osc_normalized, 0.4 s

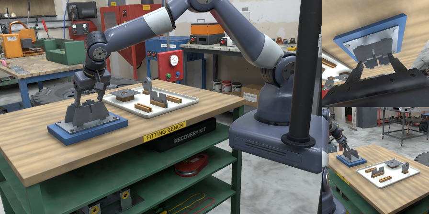R 543 443 120, 51 -7 -85, 12 99 0, 76. Base. Camera -311 961 393, 67 -68 -31, -72 -69 -5

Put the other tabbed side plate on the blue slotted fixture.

[-0.002, 0.006, 0.032, -0.001, -0.014, -0.002, -0.20, 0.000, 0.000, 0.000]
